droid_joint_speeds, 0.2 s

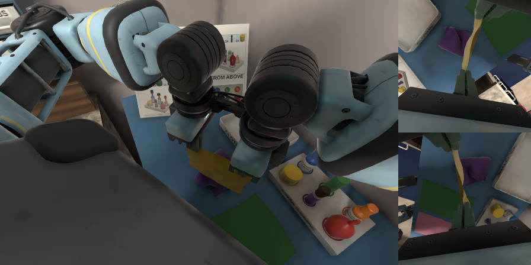R joints 119 3 -82 105 91 -98 4, 373 63 153, 1 0 -100, 99 13 1, 2. L joints 120 49 -81 135 96 -96 3, 363 180 154, 0 -1 -100, -99 -13 0, 2. Torso joints 369. Base. Head 36 52. Camera 188 44 483, 50 36 -79, 59 -81 0

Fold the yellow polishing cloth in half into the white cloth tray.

[0.00, 0.00, 0.00, 0.00, 0.00, 0.00, 0.00, 1.00, 0.00, 0.00, 0.00, 0.00, 0.00, 0.00, 0.00, 0.99, 0.000, 0.000, 0.000, 0.00, 0.00, 0.00]
